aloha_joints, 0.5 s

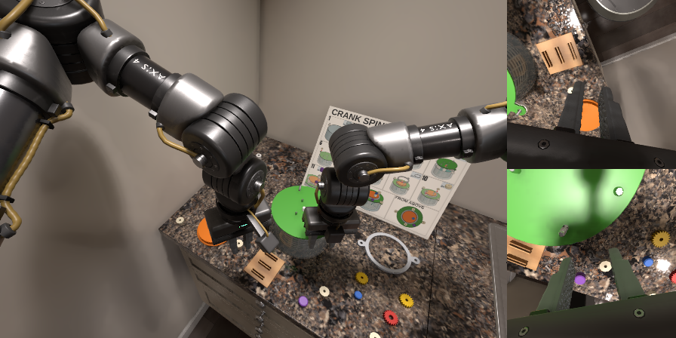R joints 99 15 -114 111 -67 0 -5, 457 -117 129, 1 0 -100, 17 -98 0, 40. L joints 113 8 -110 127 -63 8 -123, 379 70 212, 0 0 -100, -49 87 0, 18. Torso joints 882. Base. Camera 131 10 673, 72 9 -69, 13 -99 0
[1.974, 0.132, -1.924, 2.215, -1.099, 0.148, -2.153, 0.16, 1.732, 0.265, -1.987, 1.946, -1.167, 0.004, -0.095, 0.36, 0.882, 0.000, 0.000, 0.000]

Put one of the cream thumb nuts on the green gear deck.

[1.976, 0.132, -1.923, 2.216, -1.100, 0.149, -2.152, 0.16, 1.604, 0.302, -2.047, 2.151, -1.156, -0.220, 0.042, 0.36, 0.882, 0.000, 0.000, 0.000]
